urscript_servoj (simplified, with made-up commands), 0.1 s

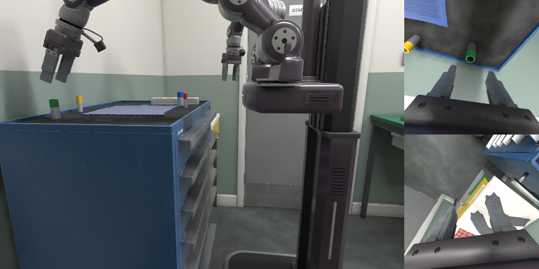R joints 59 -6 18 125 4 36 -16, 218 -431 1072, 10 -9 -99, 71 70 1, 60. L joints 7 46 6 59 0 45 0, 675 265 1081, 42 5 -91, -12 99 0, 60. Torso joints 737. Base. Camera 154 925 1071, 15 -96 -21, -99 -15 -1
right: servoj([1.0222, -0.1117, 0.3185, 2.1778, 0.0652, 0.6288, -0.2826])
right: rq_move(92)
left: servoj([0.1239, 0.7945, 0.1036, 1.0217, 0.0040, 0.7864, -0.0071])
left: rq_move(92)
set_torso([0.737])
set_base([0.000, 0.000, 0.0000])

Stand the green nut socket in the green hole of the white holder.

right: servoj([1.0035, -0.0991, 0.3188, 2.1672, 0.0550, 0.6280, -0.2571])
left: servoj([0.1222, 0.8255, 0.0928, 0.9900, 0.0034, 0.8034, -0.0055])
set_base([-0.001, 0.000, 0.0002])
